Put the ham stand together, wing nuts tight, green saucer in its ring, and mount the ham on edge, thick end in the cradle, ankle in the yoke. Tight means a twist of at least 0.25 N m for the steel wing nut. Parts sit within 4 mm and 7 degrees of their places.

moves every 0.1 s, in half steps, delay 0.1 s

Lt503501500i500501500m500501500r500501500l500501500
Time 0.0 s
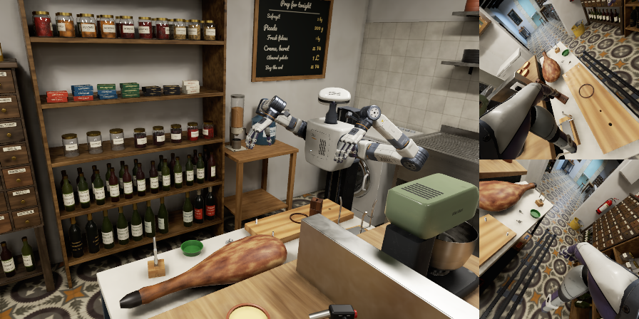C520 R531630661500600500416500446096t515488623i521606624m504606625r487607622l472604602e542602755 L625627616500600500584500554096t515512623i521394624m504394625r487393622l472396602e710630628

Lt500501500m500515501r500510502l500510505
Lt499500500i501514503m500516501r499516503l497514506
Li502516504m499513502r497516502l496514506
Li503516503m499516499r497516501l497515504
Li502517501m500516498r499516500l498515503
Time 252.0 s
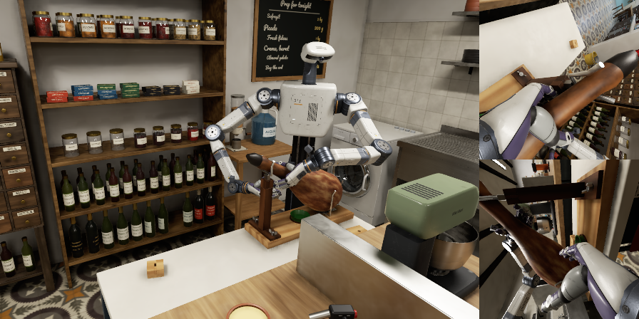C520 R548669635582443497528544415096t515488623i521605625m504606625r487607622l472604602e470631706 L543640592422515560534429562071t515498624i521412625m504412625r488412622l472409609e662621620

L526496479t499498500
L534490473e519488498
L549482464t500497500
L560474454
L561472451t501498500
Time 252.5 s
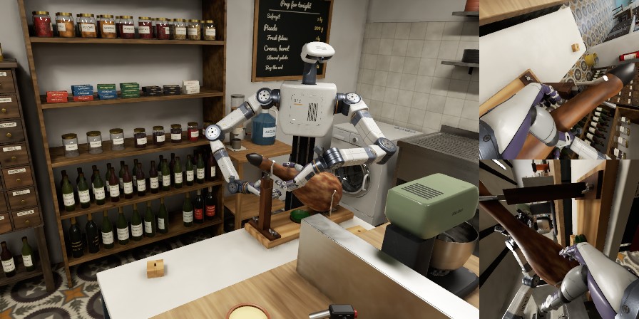C520 R547669635582443497528544415096t515488623i521605625m504606625r487607622l472604602e470630706 L552637586421515560534429562070t514497624i521412625m504412625r488411621l472409609e667619620

L563472450
L560474454500500500500
L547480464
L521490483
hold
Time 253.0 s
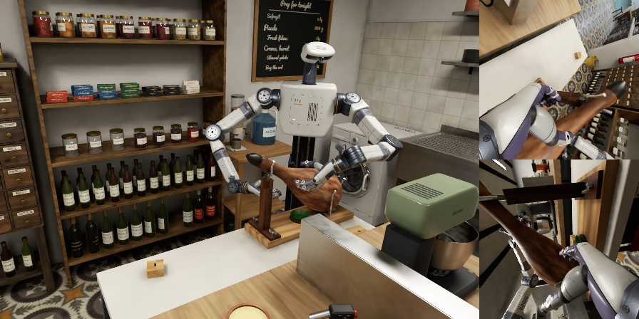C520 R548669635582443497528544415096t515488623i521605625m504606625r487607622l472604602e470630706 L568631574421515560534429562068t515495624i521411625m504412625r488411621l472409609e673615619

L498500501
hold
hold
hold
L501504502
L500506500
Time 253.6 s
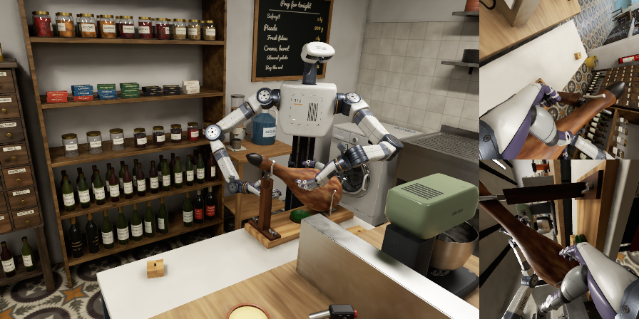C520 R548669635582443497528544415096t515488623i521605625m504606625r487607622l472604602e470631706 L569630573421515560534429562068t515495624i521412625m504412625r488411621l472409609e673615619

hold
L500500500
hold
hold
hold
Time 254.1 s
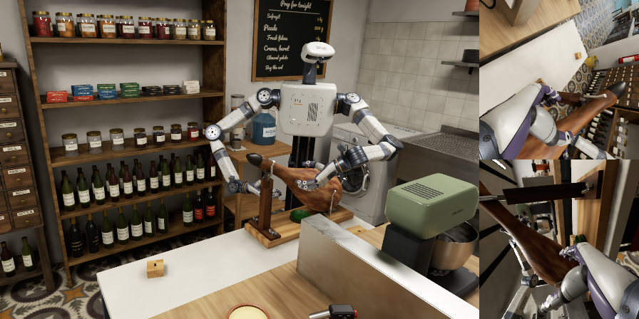C520 R548669635582443497528544415096t515488623i521605625m504606625r487607622l472604602e470631706 L569631573421515560534429562068t515495624i521411625m504412625r488411621l472409609e673615620

hold
hold
hold
hold
